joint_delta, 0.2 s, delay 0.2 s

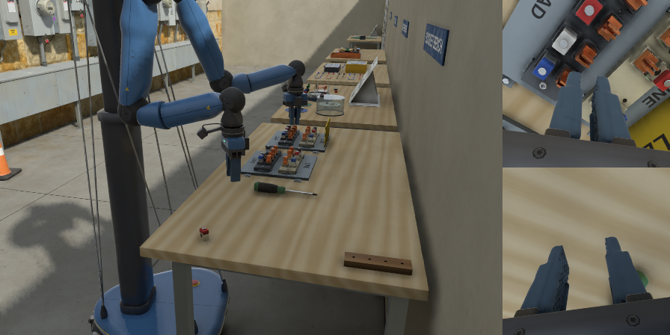R joints 12 -18 123 1 -106 -33, 317 -261 92, 0 1 -100, -37 93 1, 38. L joints 22 15 88 0 -103 -92, 497 382 97, 0 0 -100, 94 34 0, 14. Torso joints 818. Base. Camera 482 -1474 564, -9 93 -34, 100 9 0

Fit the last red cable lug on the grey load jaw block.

R723533466493502200500 L500500500500500500500 B500500500
